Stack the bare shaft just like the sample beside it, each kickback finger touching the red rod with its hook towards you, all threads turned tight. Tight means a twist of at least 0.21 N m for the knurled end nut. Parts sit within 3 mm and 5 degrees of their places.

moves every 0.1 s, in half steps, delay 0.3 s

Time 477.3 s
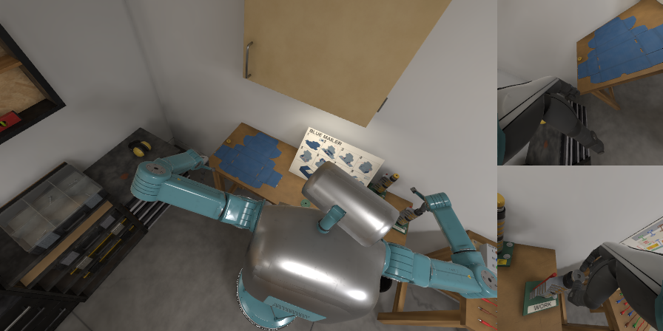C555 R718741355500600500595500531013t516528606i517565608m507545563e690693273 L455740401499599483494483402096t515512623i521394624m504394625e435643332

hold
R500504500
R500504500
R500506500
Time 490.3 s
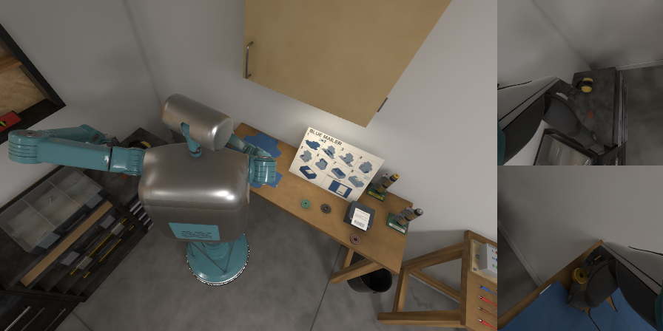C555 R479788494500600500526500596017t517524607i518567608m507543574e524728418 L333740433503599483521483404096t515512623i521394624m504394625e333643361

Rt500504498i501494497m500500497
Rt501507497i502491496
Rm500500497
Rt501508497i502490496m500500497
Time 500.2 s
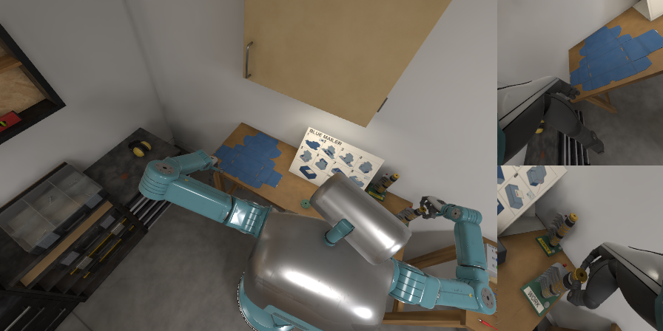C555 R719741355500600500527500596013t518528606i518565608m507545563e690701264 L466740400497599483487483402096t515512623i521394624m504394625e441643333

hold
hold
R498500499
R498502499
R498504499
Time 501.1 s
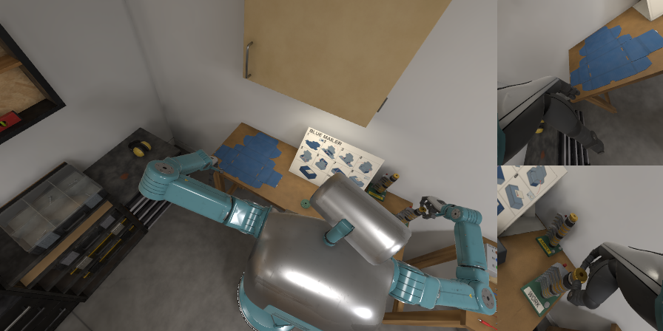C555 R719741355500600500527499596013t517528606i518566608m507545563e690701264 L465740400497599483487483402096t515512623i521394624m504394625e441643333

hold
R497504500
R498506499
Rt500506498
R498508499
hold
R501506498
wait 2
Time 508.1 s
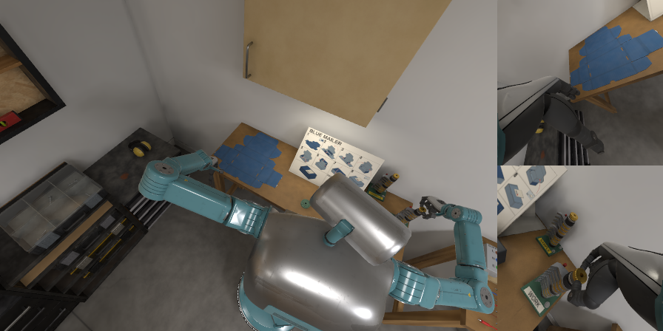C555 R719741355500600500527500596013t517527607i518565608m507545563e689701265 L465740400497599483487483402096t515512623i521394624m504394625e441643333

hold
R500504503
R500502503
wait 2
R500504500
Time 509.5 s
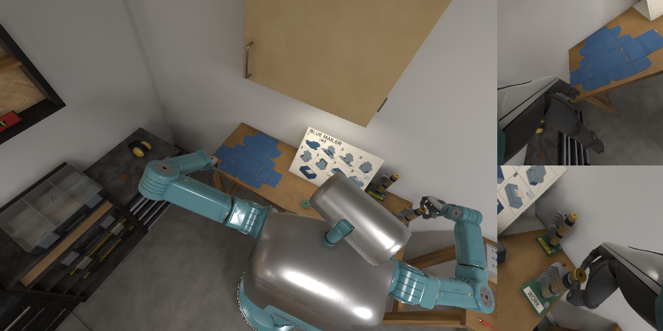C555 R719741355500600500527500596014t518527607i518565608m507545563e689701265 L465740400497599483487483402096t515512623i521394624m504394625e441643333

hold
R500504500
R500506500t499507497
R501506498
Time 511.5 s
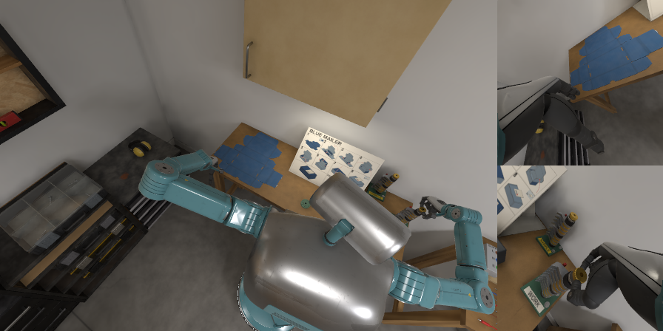C555 R719742355500600500527500596013t518527606i518565608m507545563e689701265 L465740400497599483487483402096t515512623i521394624m504394625e441643333

R497502497
R498504499
hold
hold
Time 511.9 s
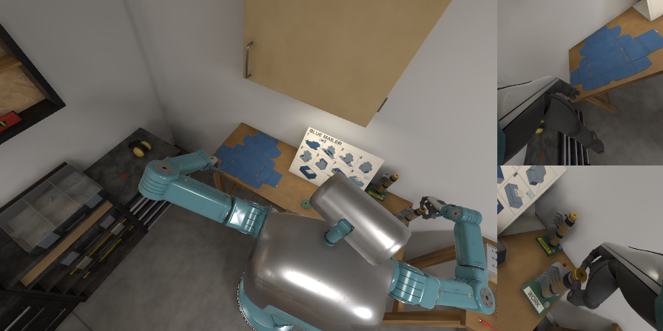C555 R719742355500600500527500596013t518527606i518565608m507545563e689701264 L465740400497599483487483402096t515512623i521394624m504394625e441643333

R499506502
R498504499
R496502499
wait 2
R497504500
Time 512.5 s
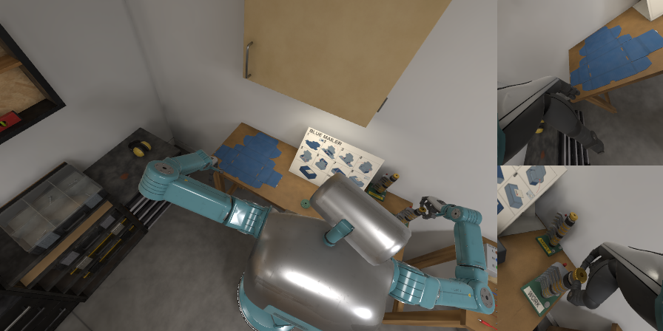C555 R719742355500600500527500596013t517527606i518565608m507545563e689701265 L465740400497599483487483402096t515512623i521394624m504394625e441643333

R499506502
hold
R496504499
R494502501
R496502502
R499504502
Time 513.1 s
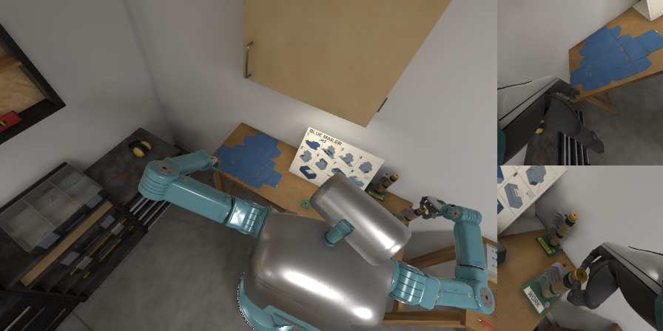C555 R719742355500600500527500596013t517527606i518565608m507545563e689701265 L465740400497599483487483402096t515512623i521394624m504394625e441643333

hold
R499506502
R496506502
R493504502
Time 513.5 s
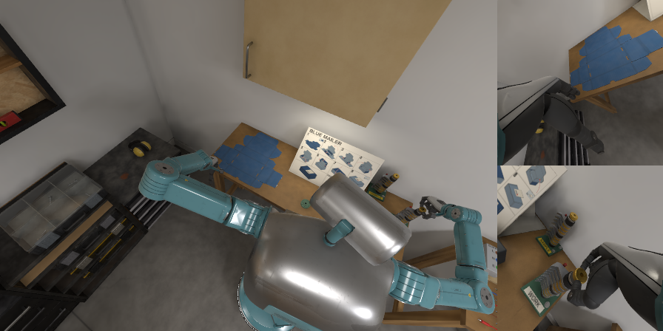C555 R719742355500600500527500596013t517527606i518565608m507545563e689701265 L465740400497599483487483402096t515512623i521394624m504394625e441643333

R499502502
hold
R499504502
hold
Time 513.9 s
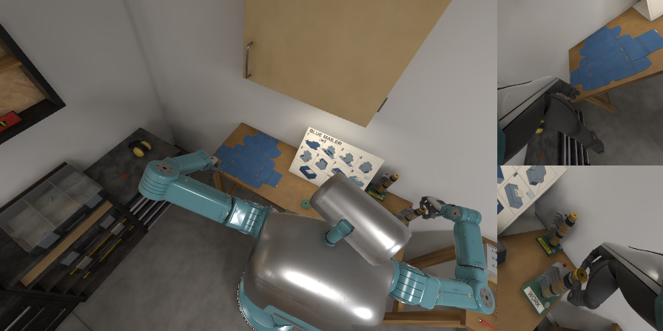C555 R719742355500600500527500596013t517527606i518565608m507545563e689701265 L466740400497599483487483402096t515512623i521394624m504394625e441643333

R499506502
R497504500
R495502503
R497502503
R499502502
R499504502
R499506502
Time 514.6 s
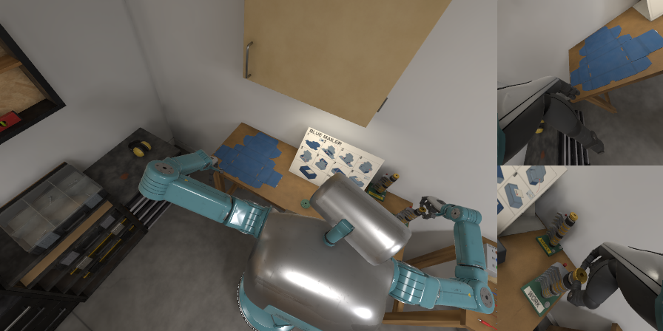C555 R719742355500600500527500596013t517527607i518565608m507545563e689701265 L465740400497599483487483402096t515512623i521394624m504394625e441643333

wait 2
R496502505
R495502506
R493502505
R496500505
R499500504
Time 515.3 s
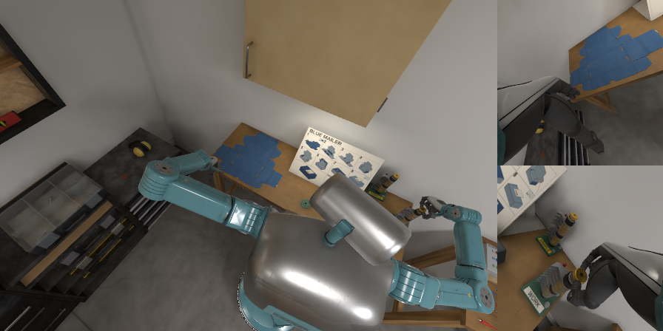C555 R719742355500600500527500596013t517527607i518565608m507545563e689702265 L465740400497599483487483402096t515512623i521394624m504394625e441643333

R500502503
hold
R499504502
hold
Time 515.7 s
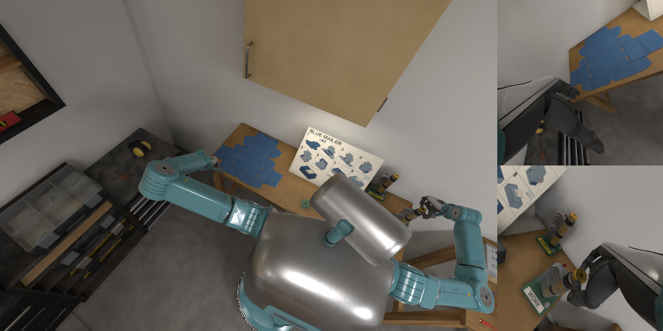C555 R719741355500600500527500596013t517527607i518564608m507545563e689702265 L465740400497599483487483402096t515512623i521394624m504394625e441643333

R498502506
R499500504
R502502501
hold
R500504500
R499506502
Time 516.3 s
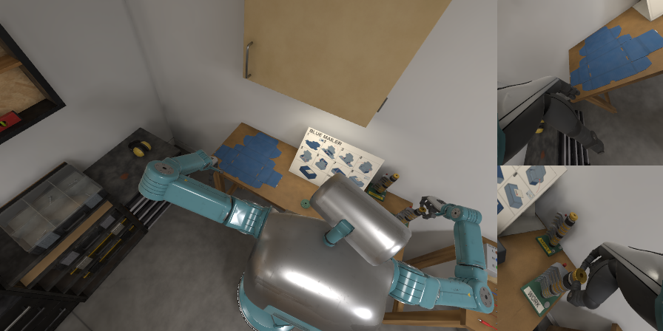C555 R719741355500600500527500596013t517527607i518564608m507545563e689702265 L465740400497599483487483402096t515512623i521394624m504394625e441643333

R500506503
R502502504
R500502503
R499502502
R499504502
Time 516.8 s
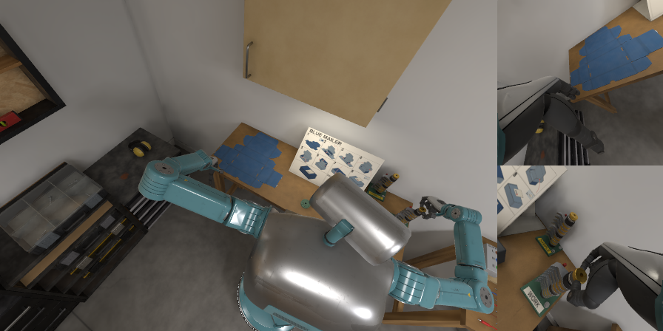C555 R719742355500600500527500596013t518527607i518564608m507545563e689702265 L465740400497599483487483402096t515512623i521394624m504394625e441643333

hold
R499506502
hold
R500504503
R502502501
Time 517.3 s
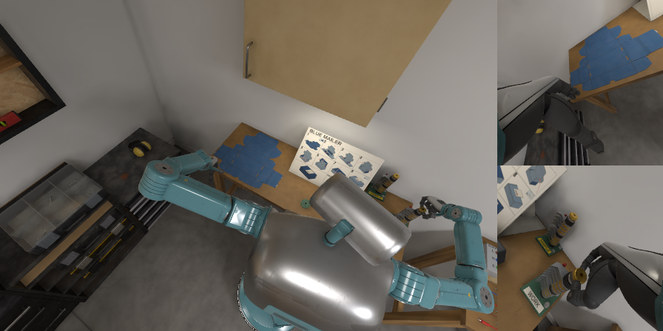C555 R719742355500600500527500596013t518527607i518564608m507545563e689702265 L465740400497599483487483402096t515512623i521394624m504394625e441643333

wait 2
Rt500505498i501494498
Rt500501500i500498500
Rt500499500i500501500
Rt500498500i500501500
Rt499497500i500502499
Rt499497500
Rt499496500i499504500
Ri500503500
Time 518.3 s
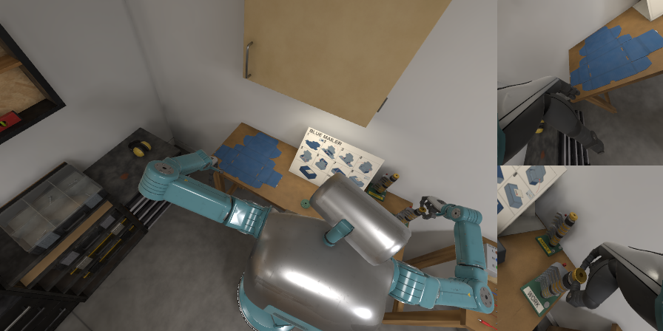C555 R719742355500600500527500596016t518525607i518566608m507545563e689702265 L465740400497599483487483402096t515512623i521394624m504394625e441643333

Rt500500499i499503500m500499504
Rm500498507
Rm500498507
R498500499t500501500m500500506
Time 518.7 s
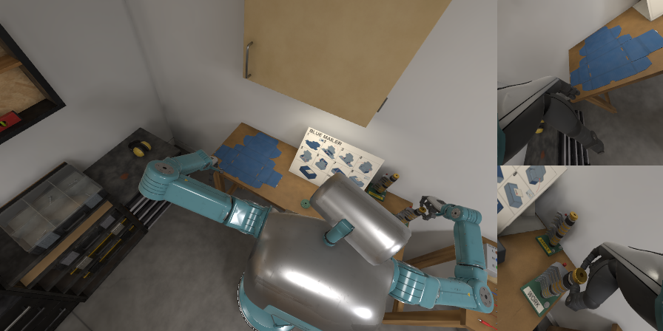C555 R719742355500600500527500596022t517521607i518570607m507545563e689702265 L465740400497599483487483402096t515512623i521394624m504394625e441643333

R496500499m500500504
Rm500500503
R498500499
R498500499
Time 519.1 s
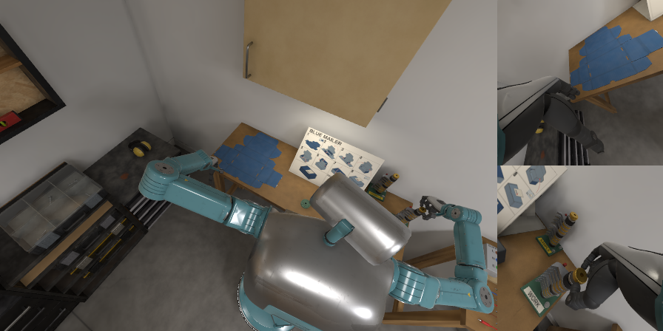C555 R719742355500600500527500596020t517522606i517571607m507543572e689702265 L465740400497599483487483402096t515512623i521394624m504394625e441643333

hold
hold
R499498494
R499498489
R504500488
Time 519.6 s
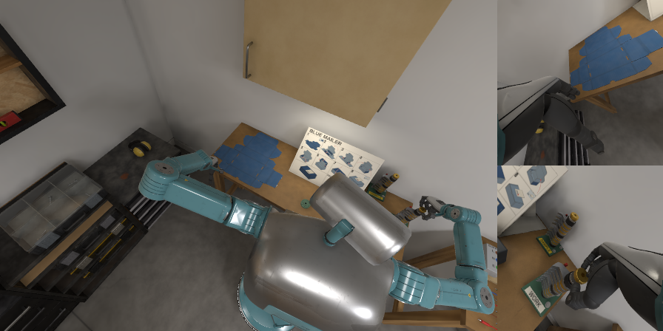C555 R718742355500600500527500596020t517523606i517571607m507543574e689702265 L465740400497599483487483402096t515512623i521394624m504394625e441643333

R512502489
R521500484
R527500483i500498500
R526502513i500497500
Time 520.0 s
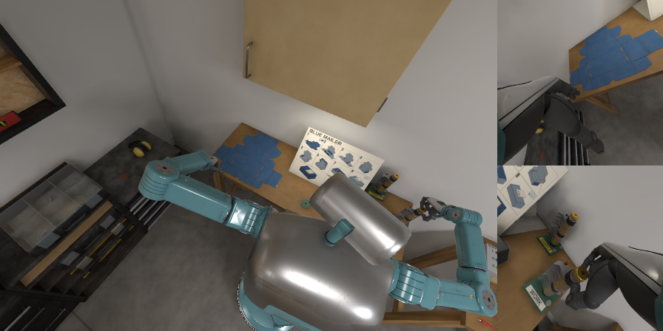C555 R718742354500600500527500596021t517523606i517572608m507543574e690701263 L465740400497599483487483402096t515512623i521394624m504394625e441643333

R518500545
R496500540
R474500513501500498500i500501500
R466500501i500501500
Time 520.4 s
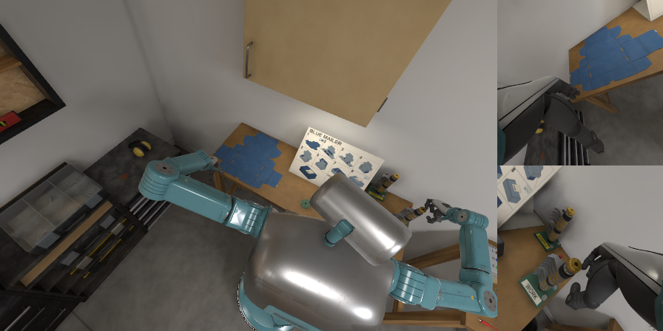C555 R723742352500600500527500596020t517523606i517571608m507543574e690701264 L466739400497599483487483402096t515512623i521394624m504394625e441643333

R462500508
R464500522t504501500
R466500524t504503499
R475502490
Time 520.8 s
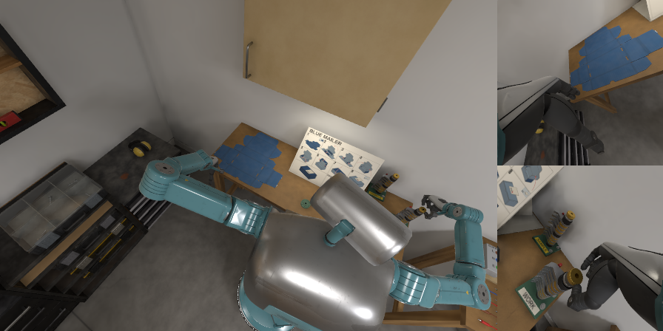C555 R721742357500600500527500596021t514522607i517571608m507543574e689703267 L466739400497599483487483402096t515512623i521394624m504394625e441643333

R484502453
R503500461t499500500
R523500488
R533500501
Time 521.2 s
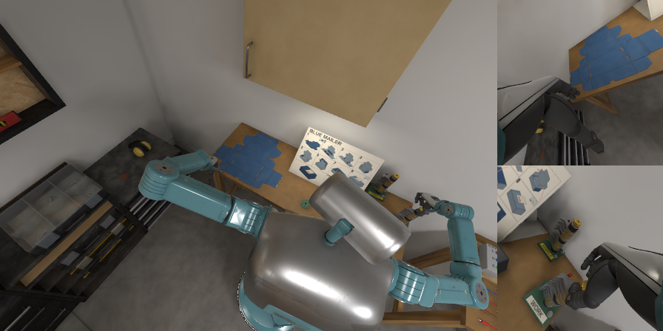C555 R714742359500600500527500596019t518523606i517571608m507543574e689703266 L465740401497598483487483402096t515512623i521394624m504394625e441643333

R536500493
R532500482i500499500
R529500480
R526502513i500497499
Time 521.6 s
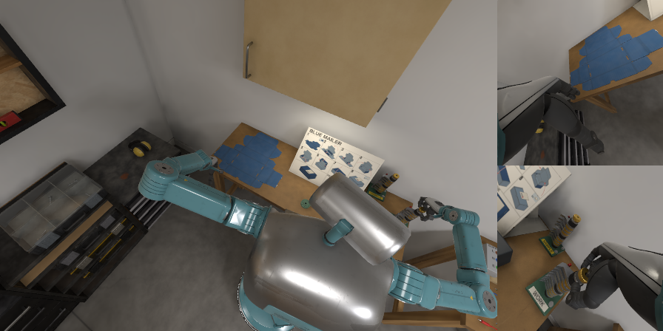C555 R717742354500600501526499596020t517523606i517572608m507543574e689701262 L465740400497599483487483402096t515512623i521394624m504394625e441643333

R518500548
R494500542
R474500513
R466500501
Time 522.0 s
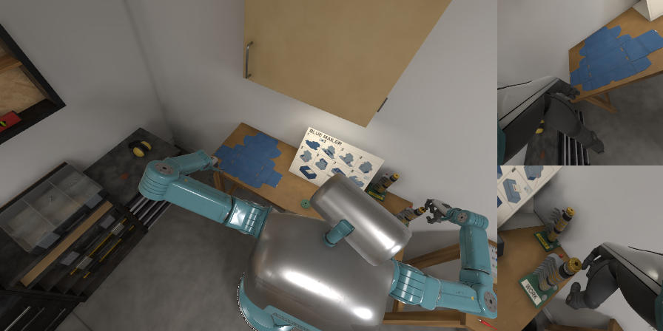C555 R723742352500600501527499596020t517523606i517571608m507543574e690701264 L465739400497599483487483402096t515512623i521394624m504394625e441643333

R462500508
R464500520t504502499i500501500
R467500522t505503499
R475500490
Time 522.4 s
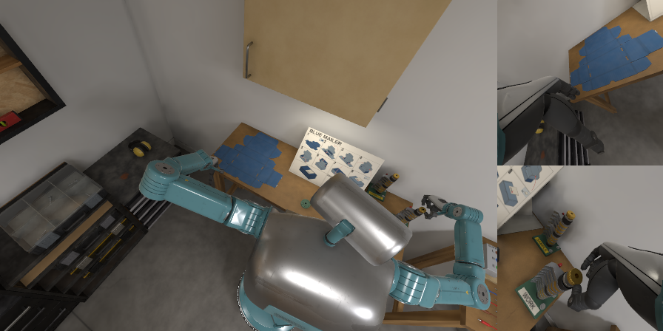C555 R721742357500600500527500596021t514522607i517570607m507543574e689703268 L466739400497599483487483402096t515512623i521394624m504394625e441643333

R482502455t501503499
R503500461t499500500
R522500489
R533500501
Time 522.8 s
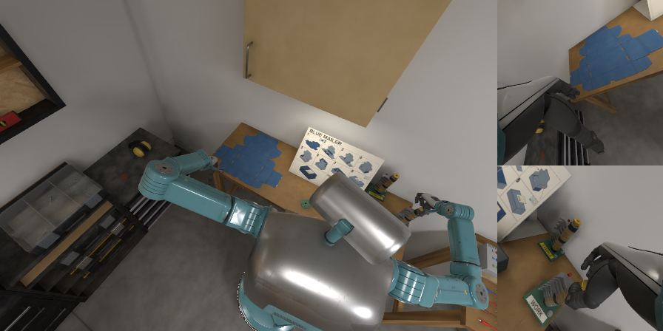C555 R714742358500600500527500596020t518523606i517571607m507543574e689703266 L465740401497598483487483402096t515512623i521394624m504394625e441643333

R536500493
R532500482i499499500
R528500481i500497500
R526502513
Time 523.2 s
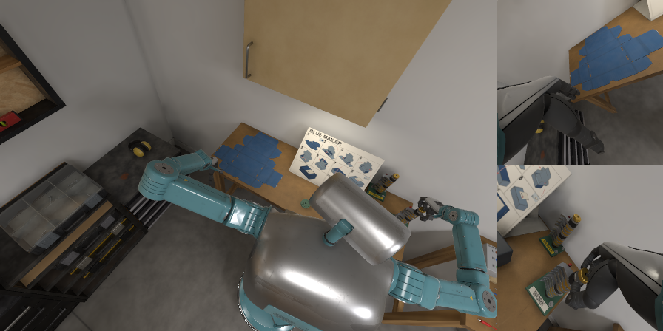C555 R717742354500600501526499596020t517523606i517572607m507543574e689701262 L465740400497599483487483402096t515512623i521394624m504394625e441643333

R519500546
R496500540i499500500
R474500513i500501500
R466500501
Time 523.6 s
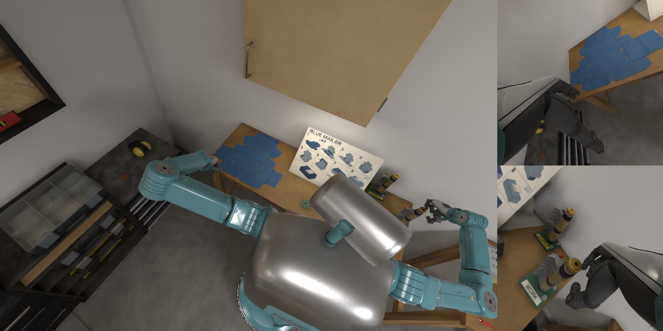C555 R723742352500600501527499596019t517523606i517571608m507543574e689701264 L465739400497599483487483402096t515512623i521394624m504394625e441643333

R462500508
R462500521t504501500
R466500524
R476502491t502503499
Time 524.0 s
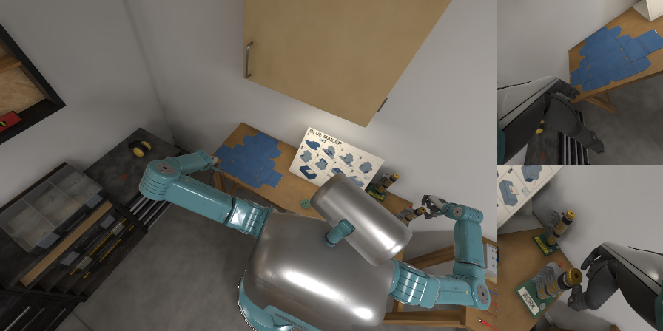C555 R721742357500600500527500596020t514522607i517571608m507543574e689703267 L466739400497599483487483402096t515512623i521394624m504394625e441643333

R484502453
R502498460t499500500
R522498489
R533502501
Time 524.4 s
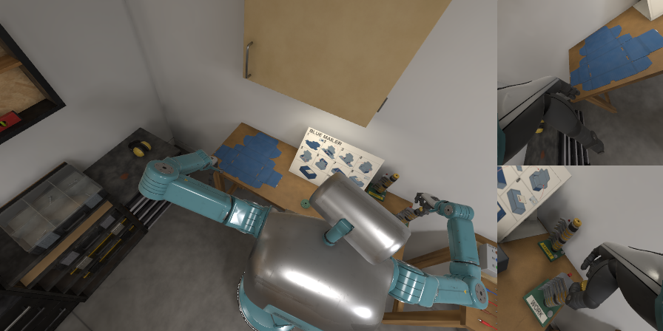C555 R714742359500600500527500596020t518523607i517571608m507543574e689703266 L465740401497598483487483402096t515512623i521394624m504394625e441643333

R536502493
R534500481
R531500481i500498500
R524502515i500497499
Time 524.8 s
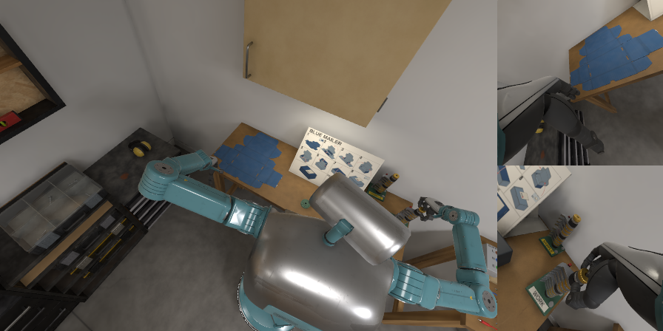C555 R717742354500600501526499596020t517523607i517572608m507543574e689701262 L465740400497599483487483402096t515512623i521394624m504394625e441643333

R518500548
R496502540
R476500511
R464500499
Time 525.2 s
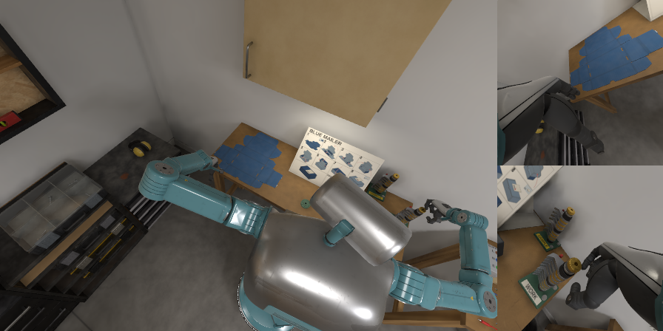C555 R723742352500600501527499596020t517523607i517571608m507543574e689701264 L465739400497599483487483402096t515512623i521394624m504394625e441643333

R462500508
R465500521t504502499
R470500522t504503499
R476500488t503504498
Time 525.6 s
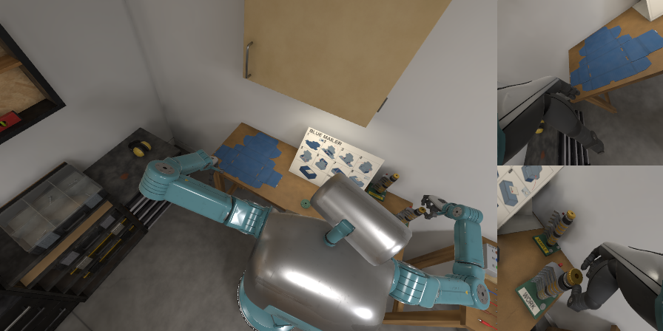C555 R721742357500600500527500596021t514521607i517571607m507543574e689703267 L466739400497599483487483402096t515512623i521394624m504394625e441643333

R482500455t501503499
R502498460t499500500
R523500488
R533502501
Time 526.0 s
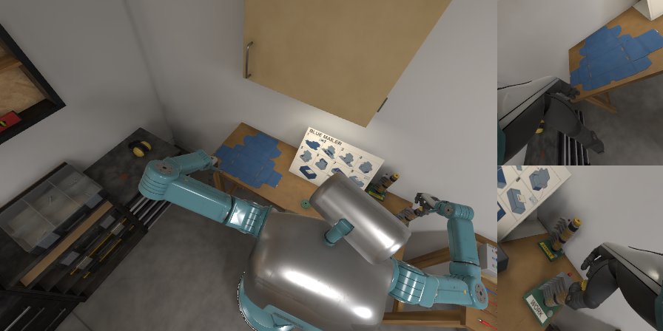C555 R714742358500600500527500596019t518523606i517571607m507543574e689703266 L465740401497598483487483402096t515512623i521394624m504394625e441643333

R536502493
R534502481
R531500481
R524502515i500498500
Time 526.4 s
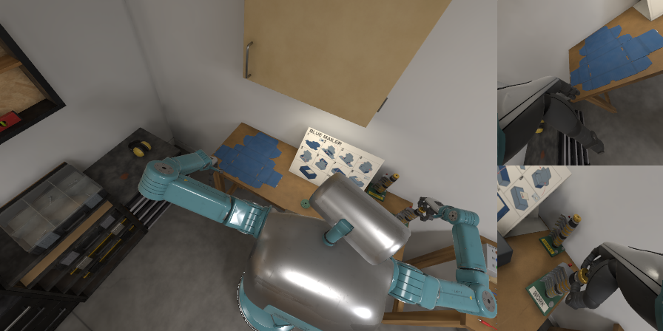C555 R717742354500600501526499596020t517523606i517572607m507543574e689701262 L465740400497599483487483402096t515512623i521394624m504394625e441643333

R521500548i500499500
R510500542
R503500515
hold
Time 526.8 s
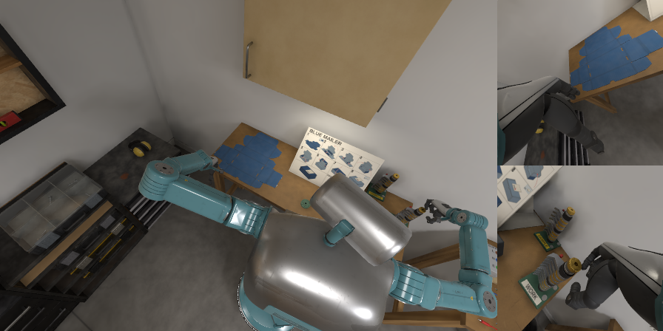C555 R723742353500600501527499596019t517523606i517571607m507543574e689701264 L465739400497599483487483402096t515512623i521394624m504394625e441643333

hold
R484500500
R471500497
R464500499
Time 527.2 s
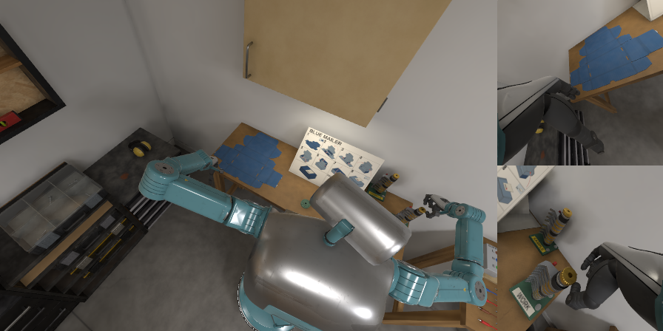C555 R725742358500600500527500596020t517523606i517571608m507543574e689703270 L465740400497599483487483402096t515512623i521394624m504394625e441643333

R462500508
R462500521t504501500
R467500525t505502499
R476500491
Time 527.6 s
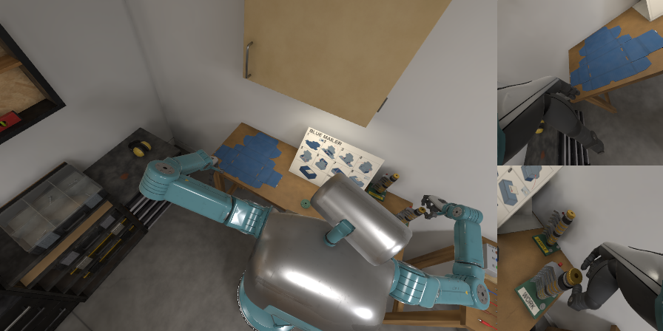C555 R721742357500600500527500596020t514522606i517571608m507543574e689703267 L466739400497599483487483402096t515512623i521394624m504394625e441643333

R484500453t501501499e507468444
R503498458t499500500
R523500488t498500500
R533502501
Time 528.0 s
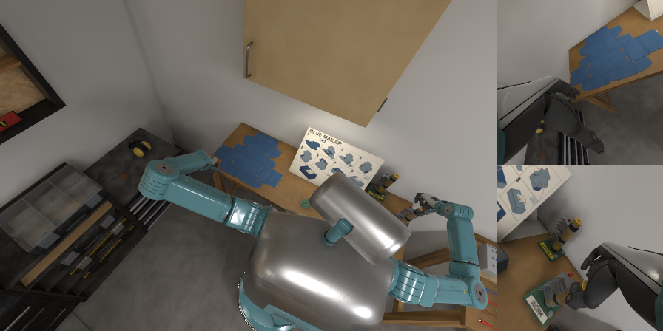C555 R714743359500600500527500596019t518523606i517571608m507543574e689704266 L465740401497598483487483402096t515512623i521394624m504394625e441643333

R538502495
R535500482
R531500481
R526502513
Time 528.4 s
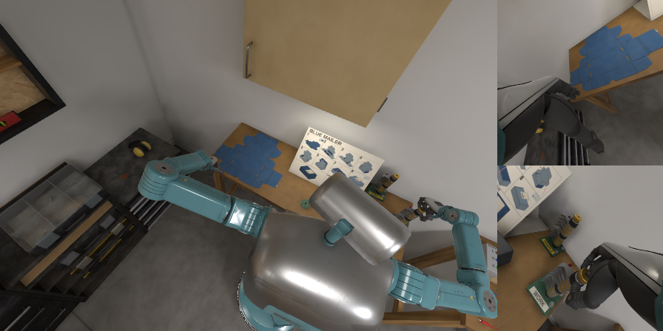C555 R717742354500600501526499596020t517523606i517572608m507543574e689700262 L465740401497599483487483402096t515512623i521394624m504394625e441643333

R518500548
R496500540
R476500511
R464500499
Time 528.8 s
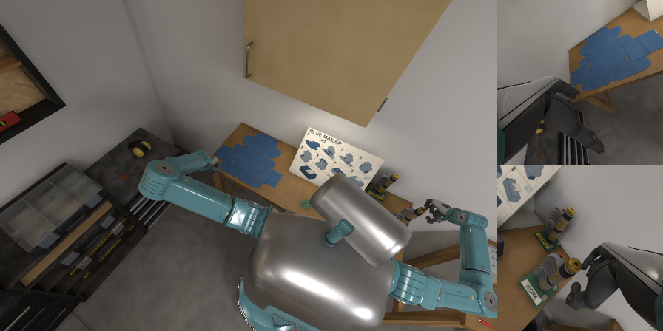C555 R723742352500600501527499596019t517523606i517571608m507543574e690701264 L465740400497599483487483402096t515512623i521394624m504394625e441643333

R462500508t503500500
R462500521t504500500
R466500524t505501500
R475502493t503502499
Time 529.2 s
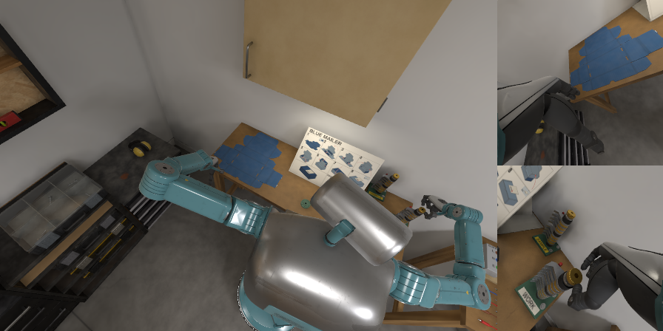C555 R721742357500600500527500596020t514523606i517571608m507543574e689702267 L466739400497599483487483402096t515512623i521394624m504394625e441643333

R484502453t501502499
R503500458t499501500
R523498488
R532500502
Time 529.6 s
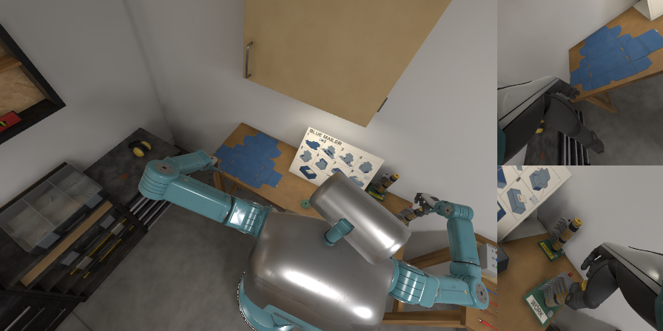C555 R714743359500600500527500596020t518522607i517571608m507543574e689703266 L465740401497598483487483402096t515512623i521394624m504394625e441643333

R536500493t499500500
R534500481
R531500481
R526502513
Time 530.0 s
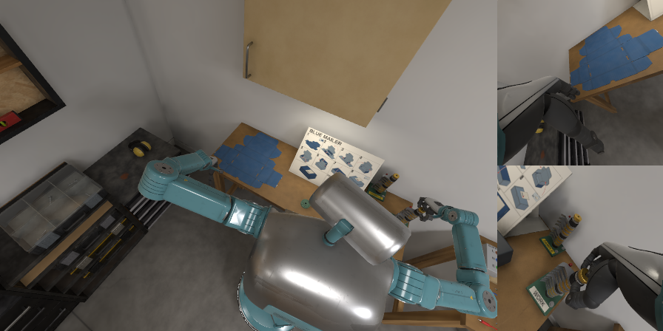C555 R717742354500600501526499596020t517523607i517572608m507543574e689701262 L465740401497599483487483402096t515512623i521394624m504394625e441643333

R519500546
R496500540
R474500513
R466500501
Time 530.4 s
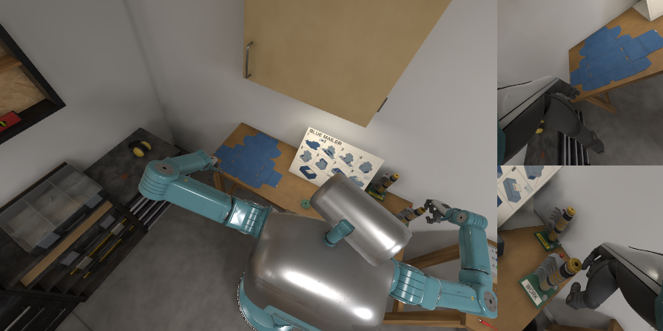C555 R723743352500600501527499596019t517523607i517571608m507543574e689701264 L465739400497599483487483402096t515512623i521394624m504394625e441643333

R462500508
R462500521t504501499
R466500524t505502499
R476502491
